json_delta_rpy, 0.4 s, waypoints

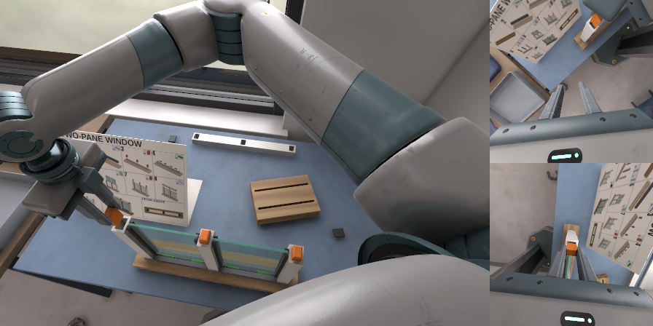R 434 157 326, 0 0 -100, 84 -54 0, 26. L 461 351 404, 0 0 -100, -92 -39 0, 39. Base. Head -23 54. Camera 123 -25 805, 54 -23 -81, -39 -92 0

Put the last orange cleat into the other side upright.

{"right": {"position": {"x": 0.0, "y": 0.0, "z": -4.0}, "rotation": {"roll": 0.1, "pitch": 0.0, "yaw": -0.2}, "grip": 0.00}, "left": {"position": {"x": -0.2, "y": 0.3, "z": -0.6}, "rotation": {"roll": 0.1, "pitch": -0.3, "yaw": -0.7}}, "base": {"forward": 0.1, "left": -0.3, "turn_left": 0.1}}
